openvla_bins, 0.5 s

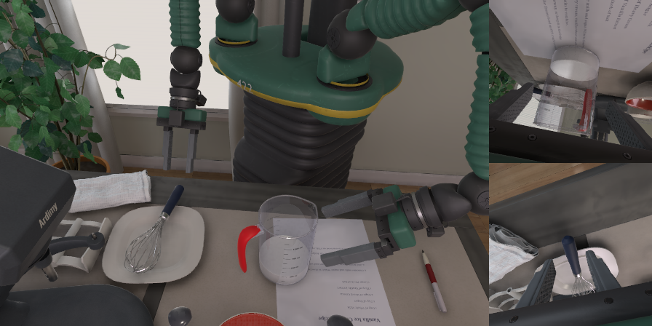R -165 9 865, -10 99 11, 98 11 -17, 48. L 162 135 666, -82 34 46, -18 60 -78, 110. Camera 631, -1 -79 -61

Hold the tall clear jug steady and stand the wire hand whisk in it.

125 163 133 128 128 128 110 102 143 144 129 129 126 255
